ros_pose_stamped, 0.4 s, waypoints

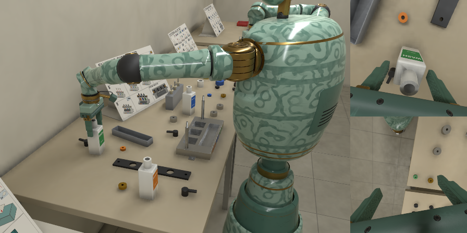R 363 -328 275, 1 1 -100, 64 77 1, 110. L 528 480 108, -1 0 -100, -55 84 0, 74. Base. Camera -505 1039 730, 64 -62 -45, -69 -72 0
right_pose: {position: {x: 0.3626, y: -0.3275, z: 0.2751}, orientation: {x: 0.338, y: 0.941, z: 0.005, w: 0.005}}
right_gripper: {position: 0.1100}
left_pose: {position: {x: 0.5281, y: 0.4805, z: 0.1076}, orientation: {x: 0.286, y: -0.958, z: -0.001, w: 0.003}}
left_gripper: {position: 0.0740}
base: {forward: 0.0000, left: 0.0000, turn_left: 0.000}

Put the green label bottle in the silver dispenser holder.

right_pose: {position: {x: 0.3625, y: -0.3284, z: 0.2741}, orientation: {x: 0.338, y: 0.941, z: 0.005, w: 0.005}}
left_pose: {position: {x: 0.5277, y: 0.4806, z: 0.1067}, orientation: {x: 0.286, y: -0.958, z: 0.000, w: 0.003}}
base: {forward: 0.0002, left: 0.0004, turn_left: -0.001}
